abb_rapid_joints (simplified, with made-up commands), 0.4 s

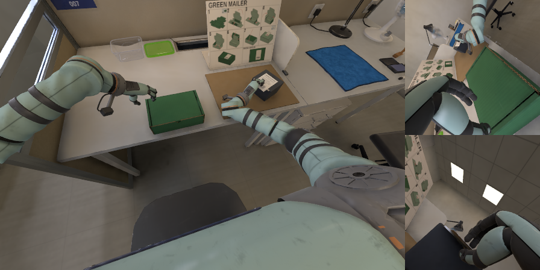R joints 37 41 -43 80 -3 -129 147, 560 -446 84, 35 -83 -44, 17 -40 90, 12, tips 13 26 104, 18 51 105, 3 50 105. L joints 65 49 -50 101 93 -68 -7, 542 72 138, 26 1 -97, -17 98 -3, 42, tips 12 -12 104, 17 -66 105, 4 -66 105. Torso joints 201. Base. Head -16 53. Camera 153 -21 551, 42 -17 -89, -28 -96 5
T_ROB_R: MoveAbsJ [36.7,41.0,-42.9,80.1,-3.1,-129.4,147.4], v10, fine, tool0;
T_ROB_R: g_MoveTo 11.9;
T_ROB_R: Set_thumb [12.9,26.3,104.1];
T_ROB_R: Set_index [17.7,51.2,105.2];
T_ROB_R: Set_middle [3.4,50.4,105.1];
T_ROB_L: MoveAbsJ [65.1,48.6,-49.8,101.4,92.8,-67.6,-7.3], v10, fine, tool0;
T_ROB_L: g_MoveTo 41.6;
T_ROB_L: Set_thumb [12.2,-12.2,104.1];
T_ROB_L: Set_index [17.3,-66.3,105.2];
T_ROB_L: Set_middle [3.9,-66.4,105.0];
Set_torso [201.3];
Set_base [0.0,0.0,0.0];
Set_head [-16.3,53.4];

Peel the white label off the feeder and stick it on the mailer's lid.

T_ROB_R: g_MoveTo 0.4;
T_ROB_R: Set_thumb [13.0,30.9,104.1];
T_ROB_R: Set_index [17.7,43.2,105.4];
T_ROB_R: Set_middle [3.4,42.4,105.2];
T_ROB_L: g_MoveTo 41.3;
T_ROB_L: Set_thumb [12.3,-12.1,104.1];
T_ROB_L: Set_index [17.3,-66.4,105.2];
T_ROB_L: Set_middle [3.9,-66.5,105.0];
Set_base [0.1,0.1,0.0];
